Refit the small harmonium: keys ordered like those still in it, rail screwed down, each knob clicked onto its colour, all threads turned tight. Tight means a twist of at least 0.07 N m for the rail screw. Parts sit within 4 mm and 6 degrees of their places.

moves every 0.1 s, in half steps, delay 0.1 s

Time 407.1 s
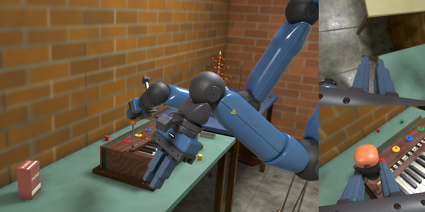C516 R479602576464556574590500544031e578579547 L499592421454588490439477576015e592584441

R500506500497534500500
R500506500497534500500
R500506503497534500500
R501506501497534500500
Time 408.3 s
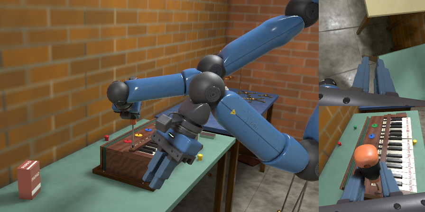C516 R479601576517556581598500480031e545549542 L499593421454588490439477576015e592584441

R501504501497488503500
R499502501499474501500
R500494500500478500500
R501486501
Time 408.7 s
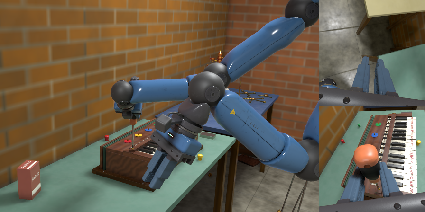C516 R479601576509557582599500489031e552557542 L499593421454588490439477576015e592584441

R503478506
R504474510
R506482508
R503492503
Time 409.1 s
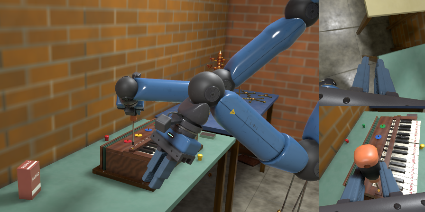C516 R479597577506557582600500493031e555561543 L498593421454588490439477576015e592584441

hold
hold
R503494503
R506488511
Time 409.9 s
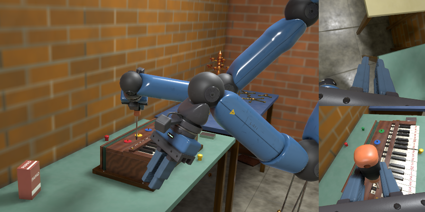C516 R483594584506557582600500493031e559566547 L498593421454588490439477576015e592584441

R549498593
R549498593
R551498591
R552500593501502501500
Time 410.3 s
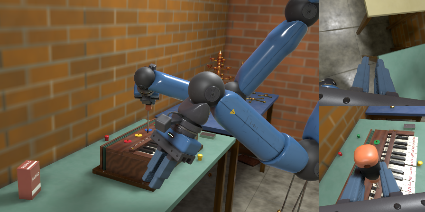C516 R494594604506557582600500492031e569574556 L499593422454588490439477576015e592584441

R552500593
R549498593501502499500
R549498593
R549498593
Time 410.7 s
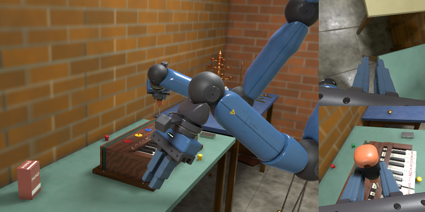C516 R506594625507557582600500491031e578579563 L499593421454588490439477576015e592584441

R551500591
R551498591500502500500
R551498591
R549498590
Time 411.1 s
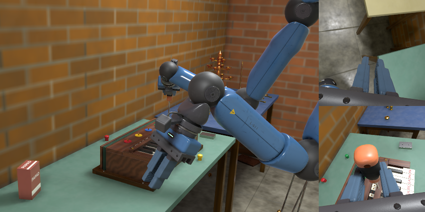C516 R517594646508557582600500490031e585581569 L498593421454588490439477576015e592584441

R549498590
R545500586
R536504569
R526508548501502501500
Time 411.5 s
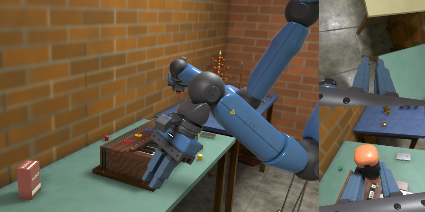C516 R528594666508557582600500490031e588581576 L499593422454588490439477576015e592584441

R513508524
R504506507
R501504499
hold
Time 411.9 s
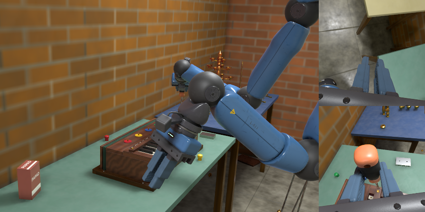C516 R532596673508557582599501489031e590581578 L499593422454588490439477576015e592584441

hold
hold
R494508497500494500500
R490516496500488500500
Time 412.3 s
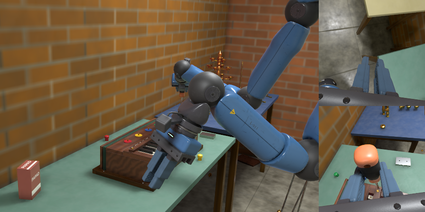C516 R532596672508557582599501490031e590581578 L499593422454588490439477576015e592584441

R493516496
R499512499
R500510500
R500510500
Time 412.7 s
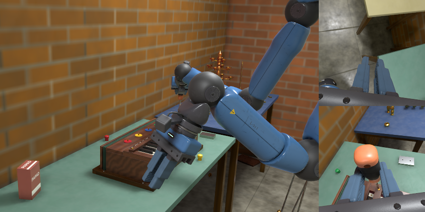C516 R531600672504557582600501494031e591582577 L499593421454588490439477576015e592584441

R500508500
R500506500
R500504500500498500500
hold
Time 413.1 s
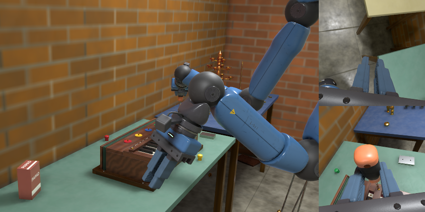C516 R531601672504557582600501494031e591582577 L499593421454588490439477576015e592584441

hold
hold
R500504500499514499500
R500504500499528499500
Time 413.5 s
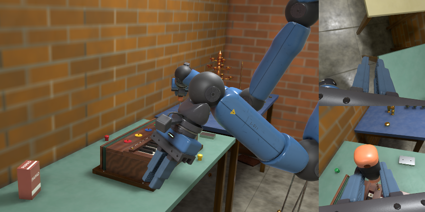C516 R531601672504556582600501495031e592582577 L499593421454588490439477576015e592584441

R500504500497534500500
R501504501499534501500
R501502499499534501500
R501502499499532501500
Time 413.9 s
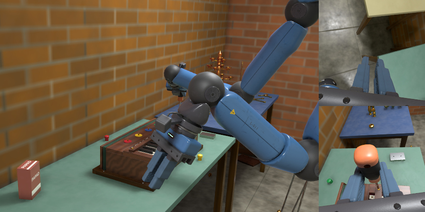C516 R531602672523556579596500472031e583578581 L499593421454588490439477576015e592584441

R501504501499532501500
R501504501499534501500
R500504500499534501500
R500504500499534501500
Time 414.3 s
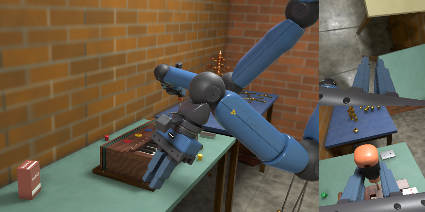C516 R531602672545556570584501446031e573570586 L499593421454588490439477576015e592584441

R500504500499534501500
R500504500499532501500
R500504500497520503500
hold
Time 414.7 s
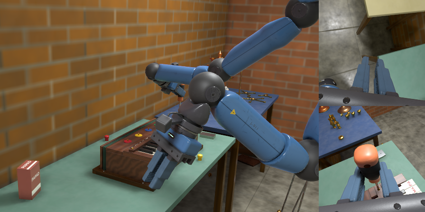C516 R531601672560555558569500428031e562558593 L499593421454588490439477576015e592584441

hold
hold
R499500501499486501500
R499496501497472500500
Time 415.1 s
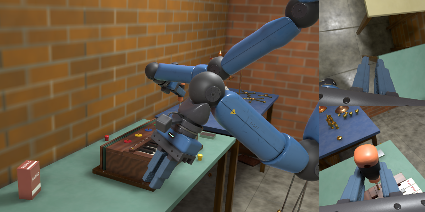C516 R531601672559556558570501428031e562556594 L499593421454588490439477576015e592584441

R500488500499478501500
R503480500
R507474501
R510476501
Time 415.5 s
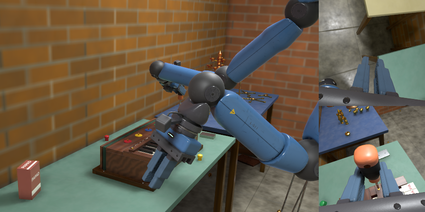C516 R531599672551557564578501437031e568565590 L499592421454588490439477576015e592584441

R508484500501500499500
hold
R500498500
hold
R500498500
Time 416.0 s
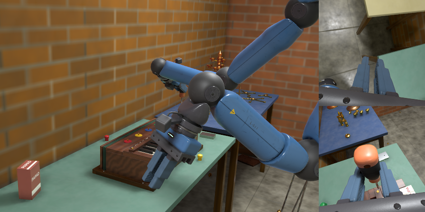C516 R532596672552557564578500437031e569566589 L498593422454588490439477576015e592584441

R503494500499500501500
R511490500497500503500
R531494500493498507500
R551502499489494511500
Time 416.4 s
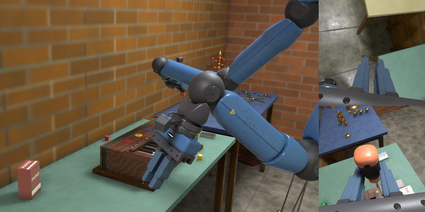C516 R533595672551558564578501437031e570566589 L498593421454588490439477576015e592584441

R574508499483492517500
R591514499479492522500
R595518497478490523500
R595520497478490523500
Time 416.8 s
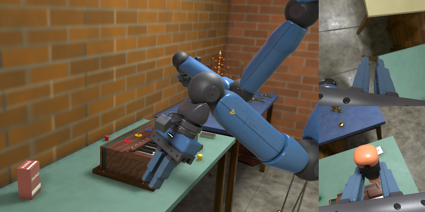C516 R551598671536574557582504442031e584576587 L498593422454588490439477576015e592584441

R595522497479490522500
R592524497479490522500
R592524497478492523500
R592524497476492522500
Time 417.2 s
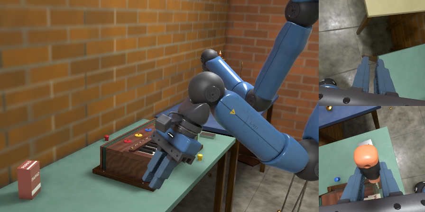C516 R572603670517587545585510448031e601583583 L499593421454588490439477576015e592584441

R590526496478490520500
R586524494479492522500
R571520496483494517500
R549514498489494511500
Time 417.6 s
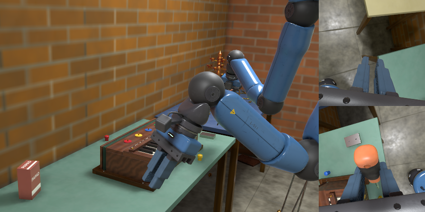C516 R592608669499595531586517451031e612585581 L499592422454588490439477576015e592584441

R525508497494496506500
R507502498
hold
hold
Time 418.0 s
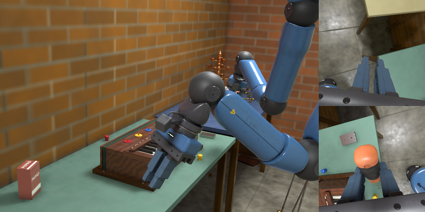C516 R597610669495596527586518453031e615586581 L499593421454588490439477576015e592584441

hold
R500498500499500501500 B500496501
B501490503
B503482506
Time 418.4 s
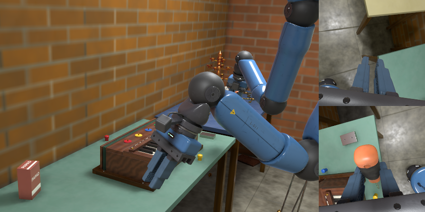C516 R596609670494596527586518453031e615586582 L499593422454588490439477576015e592584441

B504475509
B505468511
B505462513
B506457515
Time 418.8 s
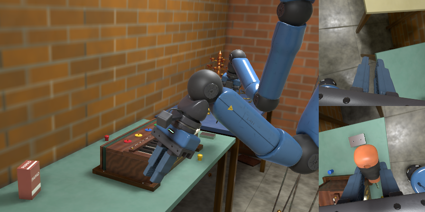C516 R589610680493596527588518456031e611586592 L499593430454588489437477574015e591584451

B507453516
B508449518
B509445519
B509443520
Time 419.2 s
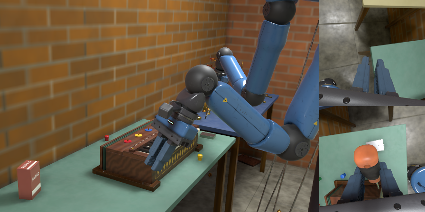C516 R575610699492596526590518460031e602586611 L499592444455588487433477571015e590584469

B509441520
B509441521
B509441520
R501498499 B509442520
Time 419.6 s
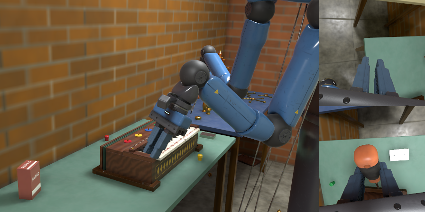C516 R557610721490596526592518466031e590586634 L497592462456588483429477566015e587584492

B509444519
B508447519
B507451517
B507455516
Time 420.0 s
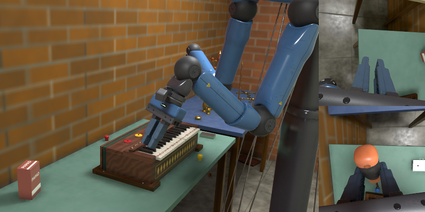C516 R540610741489596525594518472031e577586656 L495592478457588481425477562015e583584514

B506461514
B505466512
B504472509
B503479507
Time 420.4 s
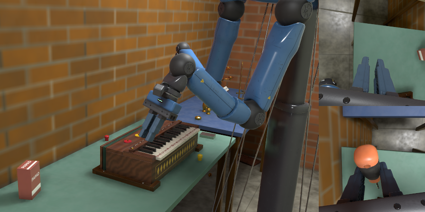C516 R527610753488596524595518476031e567586671 L493592489458588479422477559015e579584529

B502486505
B501493503
hold
hold
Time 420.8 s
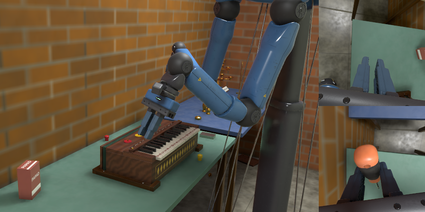C516 R522610757488596524596518477031e563586677 L492592492458588478422477558015e577584535

hold
hold
hold
R497502503
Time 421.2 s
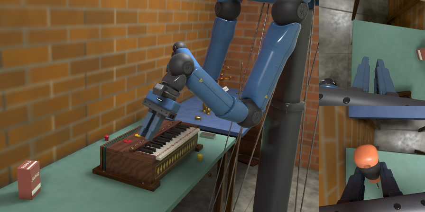C516 R523610756487596525596518477031e563586676 L493593491458588479422477558015e577584535

R493508499493500502500
R487516493484502502500
R480526489477502500500
R472534486470502502500
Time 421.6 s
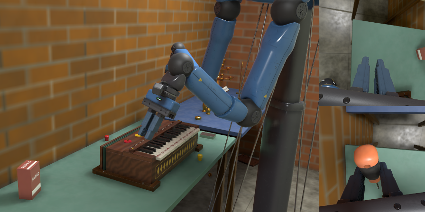C516 R521613756487598517595517475031e562585678 L493593492458588479422477558015e577584535

R467536488467502502500
R467536488467502502500
R467536488467504502500
R467536485466504503500
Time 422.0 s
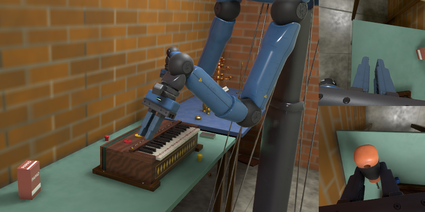C516 R513621753486599492595511469031e558581686 L492593492458588479422477558015e577584535

R467534485466502503500
R469534486467502502500
R469532489469504503500
R469530489472504503500
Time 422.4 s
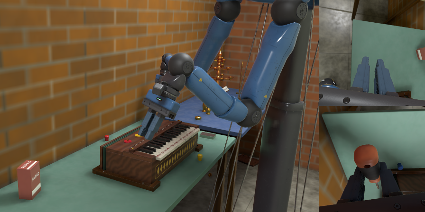C516 R506629750484593467594504465031e553575696 L493593492458588479422477558015e577584535

R476526490476502502500
R483518492482500502500
hold
R499500499
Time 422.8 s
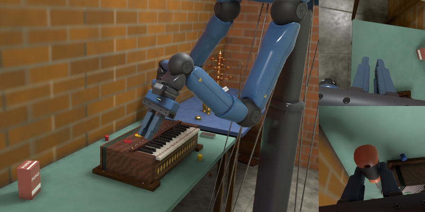C516 R501634748482586452593500464031e548567706 L492593492458588479422477558015e577584535

R501498499500502500500
hold
hold
R499502501 L500500500
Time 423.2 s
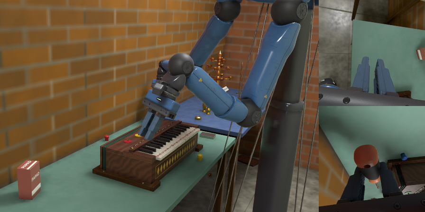C516 R501634748481586453593500463031e548567706 L493593492458588479422477558015e577584535

R500508500e497504503 L500508500e500508500
R500518500e499520501 L500520500e500522500
R500532500e499534501 L500534500e500536500
R500544500e497538503 L500544500e501542501
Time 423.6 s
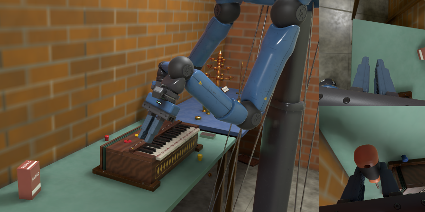C516 R501638748481586453593500463031e548569706 L493596492458588479422477558015e577586535

R500550500e499536504 L500550500e506542503
R500544500e499536501 L500546500e504540501
R501538501e500538500 L503540500e500538500
R501536499e500538500 L503536500e500538500
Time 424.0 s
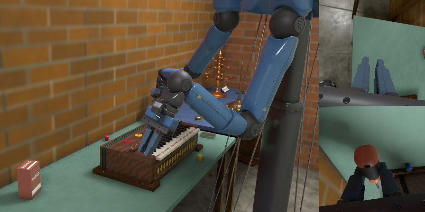C516 R501648748481586453593500463031e547577707 L492607492458588479422477558015e578595535

R501534499e500538500 L501532499e499538499
R500534500e499538501 L500536500e499538499
R500536500e499538501 L500538500e500540500
R500538500e499538501 L500538500e500538500
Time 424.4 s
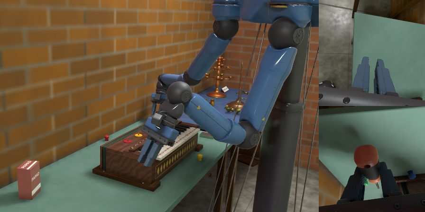C516 R501657748481586453593500463031e547586706 L493615492458588479422477558015e578603535

R500536500e500538500 L500534500e499538499
R500530500e501540499 L500530500e496538499
R501518499e501536499 L500518500e494530497
Re501518499
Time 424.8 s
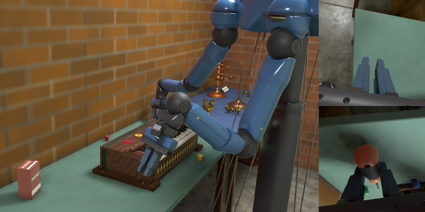C516 R501664748481586453593500463031e547595706 L493622492458588479422477558015e578612535

hold
hold
hold
hold
R500510500500498500500
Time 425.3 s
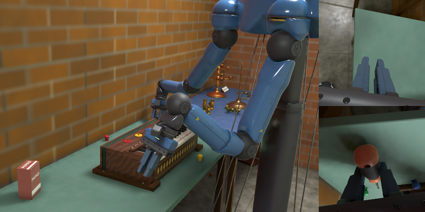C516 R501664748481586453593500463031e548597706 L493622492458588479422477558015e577613535

R501518499
R503516497
R501508499
R501504499
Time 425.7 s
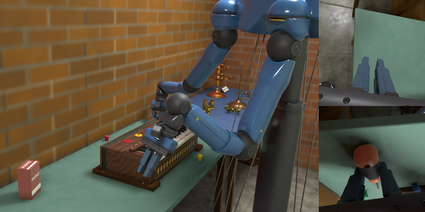C516 R501667747482586452593500464031e547596707 L492622492458588479422477558015e577613535

R500502500
hold
hold
R500502500500500500512 L500500500
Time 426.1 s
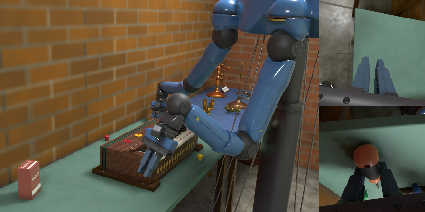C516 R501667747482586452593500464031e547596707 L493622492458588479422477558015e577613535

hold
hold
hold
hold
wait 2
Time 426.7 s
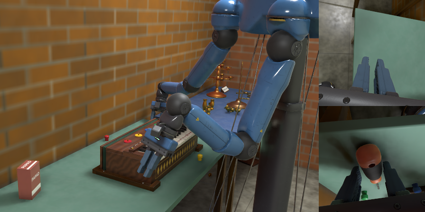C516 R501668747482586452593500464043e547596707 L493623492458588479422477558015e577613535

hold
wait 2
R501500499
hold
hold
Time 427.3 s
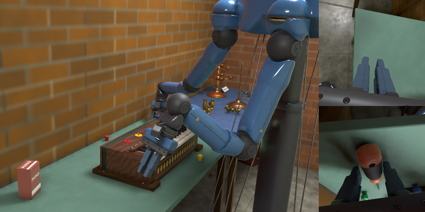C516 R501668747482586452593500464043e547596707 L493622492458588479422477558015e577613535

hold
R500496500 L500496500
R500486500e500488500 L500486500e500488500
R500472500e500470500 L500472500e501472501
R500460500e500460500 L500460500e500460500
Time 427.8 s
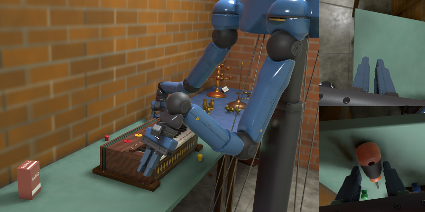C516 R501666747482586452593500464043e547596706 L492621492458588479422477558015e577612535

R501450499e500462497 L503450500e496458499
R501450499e501462496 L503450500e496458499
R500456500e500460500 L500456500e499458499
R500460500e499458501 L499460499e500460500
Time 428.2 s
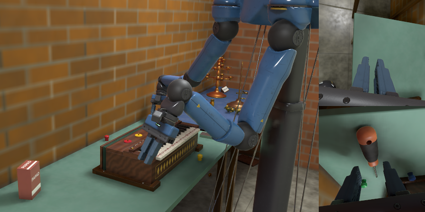C516 R501656747482586452593500464043e548587706 L493611492458588479422477558015e577603534

R500462500e499458501 L500462500e500460500
R500460500e500460500 L500460500e500460500
R500458500e500460500 L500460500e500460500
R500460500e500460500 L500462500e501460501
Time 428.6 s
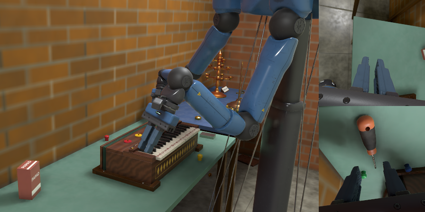C516 R501647747482586452593500464043e548578706 L492602492458588479422477558015e576594534

R500462500e499458501 L500462500e501460501
R500468500e497456503 L500468500e504462501
R500480500e497464503 L500480500e506470503
hold
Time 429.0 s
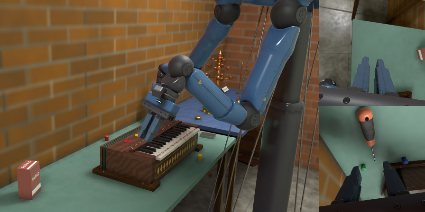C516 R501639747482586452593500464043e547568706 L492593492458588479422477558015e577585535

hold
hold
hold
hold
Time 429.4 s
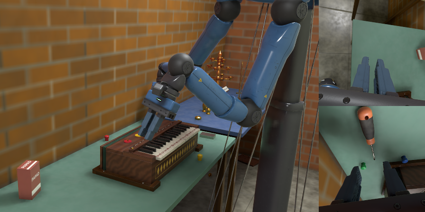C516 R501638747482586452593500464043e547566707 L492593492458588479422477558015e577584535

R484502482501508499496
R467506462503516497500
R450510446506522494500
R437514433507528493500 L501500499
